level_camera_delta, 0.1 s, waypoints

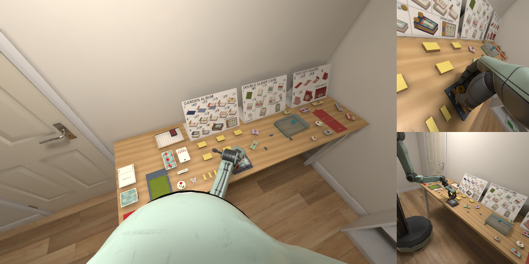R 221 869 457, 2 100 1, 65 -1 76, 28, tips 19 33 148, 31 80 149, 8 80 149, -13 48 80. Base. Head -10 52. Camera 928, 0 79 62, 100 0 0

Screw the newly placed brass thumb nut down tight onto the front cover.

R500499500500458501499t500501500i500499500m500498500r500500500 B500500500 E505500
